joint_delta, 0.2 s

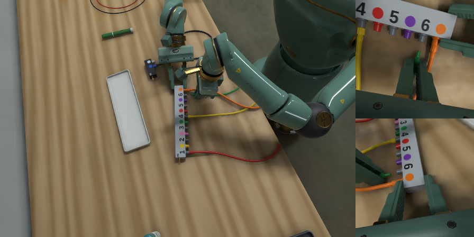R joints 114 38 -84 98 -102 44 -13, 691 -22 19, 40 73 -55, 88 -48 0, 29. L joints 110 16 -65 87 118 -127 -98, 654 40 14, 24 -12 -96, -48 -88 -1, 6. Torso joints 66. Camera 827 349 676, -10 -38 -92, -86 50 -11

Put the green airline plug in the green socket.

R496500504501509499491471 L501504499507503500504494
